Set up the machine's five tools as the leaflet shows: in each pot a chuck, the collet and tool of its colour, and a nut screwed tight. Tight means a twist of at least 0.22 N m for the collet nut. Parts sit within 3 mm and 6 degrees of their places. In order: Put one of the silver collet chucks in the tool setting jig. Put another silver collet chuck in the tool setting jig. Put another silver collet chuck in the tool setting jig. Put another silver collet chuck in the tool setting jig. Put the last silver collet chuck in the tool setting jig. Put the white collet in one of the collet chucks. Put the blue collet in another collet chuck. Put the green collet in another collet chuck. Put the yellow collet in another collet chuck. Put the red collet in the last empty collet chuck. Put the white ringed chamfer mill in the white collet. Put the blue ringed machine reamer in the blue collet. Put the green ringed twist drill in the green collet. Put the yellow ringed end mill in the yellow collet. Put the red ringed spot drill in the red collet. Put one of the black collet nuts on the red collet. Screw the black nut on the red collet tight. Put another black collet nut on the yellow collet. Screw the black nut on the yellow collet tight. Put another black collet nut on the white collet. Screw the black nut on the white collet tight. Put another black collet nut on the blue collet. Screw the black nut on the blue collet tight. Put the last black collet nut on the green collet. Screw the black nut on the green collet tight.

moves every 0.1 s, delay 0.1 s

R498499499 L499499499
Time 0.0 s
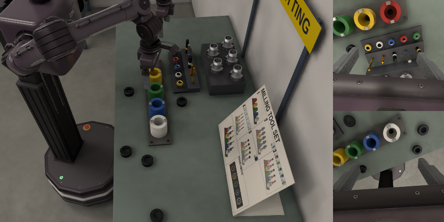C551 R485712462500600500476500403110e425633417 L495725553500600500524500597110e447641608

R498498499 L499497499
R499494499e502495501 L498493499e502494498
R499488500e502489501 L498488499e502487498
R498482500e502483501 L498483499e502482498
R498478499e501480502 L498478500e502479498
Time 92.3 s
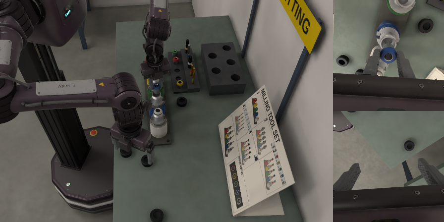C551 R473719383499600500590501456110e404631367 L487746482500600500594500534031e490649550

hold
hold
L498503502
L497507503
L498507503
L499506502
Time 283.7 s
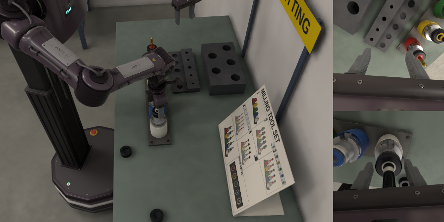C551 R490756457500600500551500414059e448660403 L518718558500600500418500443065e466628606

R499499499500448500500
R499499500500448500480e508486504
R498499500500448500500
R499499499500453500500
R499500499500486500500
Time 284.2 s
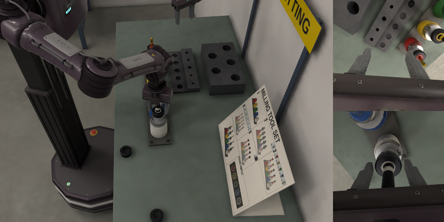C551 R490756457500600500600500494059e451652404 L518718558500600500418500443065e466628606

R498499499500524500500
R499500499500543500500e496510499
R499500499500547499500
R499500499500547499500
R499500499500547500500
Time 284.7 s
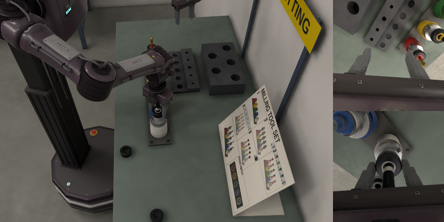C551 R489756457500600500573500431050e449658403 L518718558500600500418500443065e466628606

R499500499500546500500
R499500499500546500500e496509501
R499499499500546499500
R499499500500545499500
R499499500500537500500
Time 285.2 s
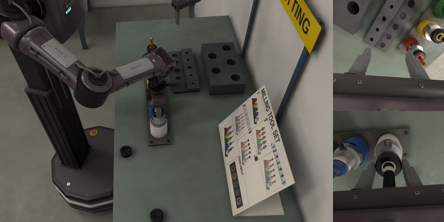C551 R490756457500600500495500400050e445664403 L518718558500600500418500443065e466628606

R498499500500526500500
R498500500500516500500
R498500500500510500500
R498500500500506500500
hold
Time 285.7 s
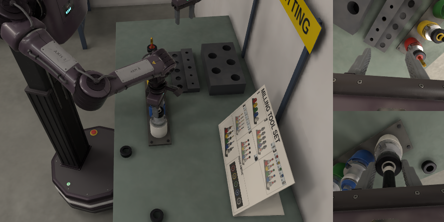C551 R490756457500600500466500406048e444666403 L518718558500600500418500443065e466628606

hold
R498500500500512500500
R498500500500522500500
R499500500500520500500e501501502
R499500500500514500500
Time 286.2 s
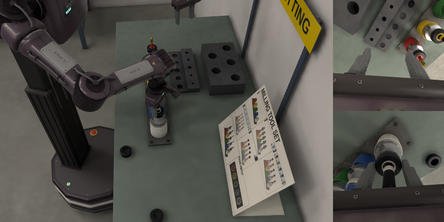C551 R489756457500600500447500415050e444667403 L518718558500600500418500443065e466628606

hold
hold
hold
R499499500500501500516
hold
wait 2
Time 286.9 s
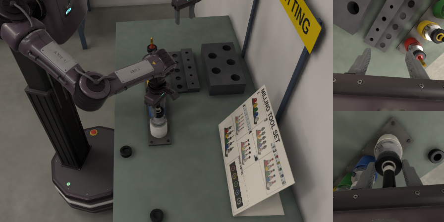C551 R489756457500600500443500418050e444667403 L518718558500600500418500443065e466628606

hold
hold
hold
hold
hold
R504494497500494499500
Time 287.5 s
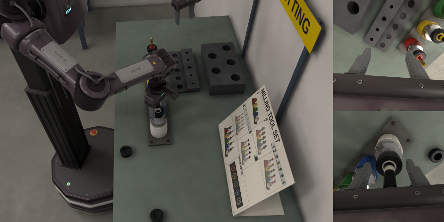C551 R489756457500600500442499418066e444667403 L518718558500600500418500443065e466628606

R511487494500486499500
R518480490500478500500e511481502
R522479485500474500500e512476500
R515490473500479498500
R505503461500487495500
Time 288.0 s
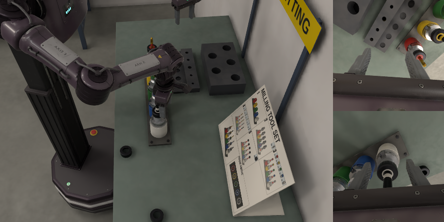C551 R498748452501600500473500404066e448660403 L518718559500600500418500443065e466628606

R497512453500493493500
R494517449499495492500
R494519449499496492500
R494519450499496492500e472497475
R495518450500496492500
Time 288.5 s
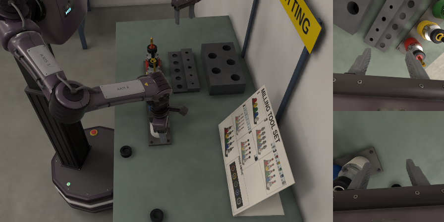C551 R497757426514599499486501401066e434659387 L518718558500600500418500443065e466628606

R495518450500496492500
R494519450499497492500
R494518450499497492500
R494517450500496492500
R494518450500496492500e484499493
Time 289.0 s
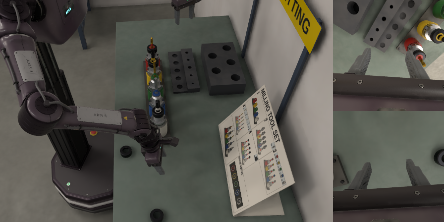C551 R494768395529596500494502400066e415658375 L518718558500600500418500443065e466628606

R494518450499496492500
R495517451499496492500
R494518451499496493500
R494517453499496493500
R495513462500497494500
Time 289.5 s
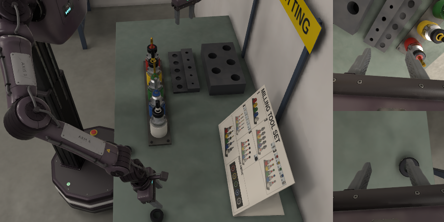C551 R492778368542591501502500400066e410660374 L518718558500600500418500443065e466628606

R497508474500498495500
R499503488
R498500497
R499499501
hold
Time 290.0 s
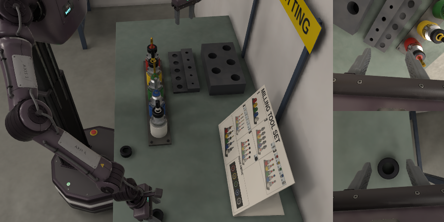C551 R491781360546589502504500400066e409663375 L518718558500600500418500443065e466628606

R499501501
R496511502
R494522502
R495525502
R498521501
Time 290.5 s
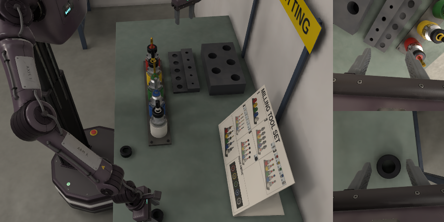C551 R489788361546589502504500400066e411666377 L518718558500600500418500443065e466628606

R499511501
hold
hold
R498499501500500500473
hold
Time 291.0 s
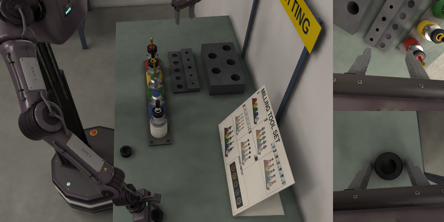C551 R489792361546589502504500400066e413671381 L518718558500600500418500443065e466628606

hold
hold
hold
hold
hold
hold
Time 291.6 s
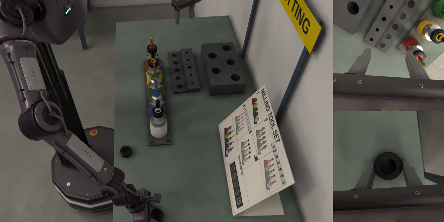C551 R489792361546589502504500400049e413671381 L518718558500600500418500443065e466628606

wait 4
R499499501
hold
hold
R501487507500497500500e501488493
R504474514500494500500
R509469526500488499500
R513470541500481500500
R516470547500479500500
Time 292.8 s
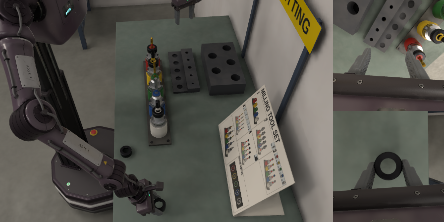C551 R493781373545589510522500403049e412662375 L518718558500600500418500443065e466628606

R516470547500479500500
R515471547500478500500e516485500
R515471547500478500500e518485502
R515471547500479500500e521487505
R513473544501480500500
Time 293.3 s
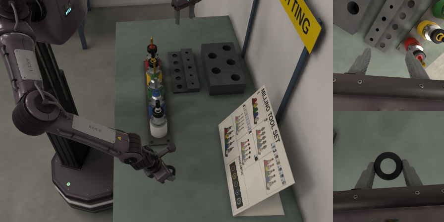C551 R502765398537589527559499420049e419653375 L518718558500600500418500443065e466628606

R511477536501483500500
R506484525500488500500
R503491513500494500500
R500497504
hold
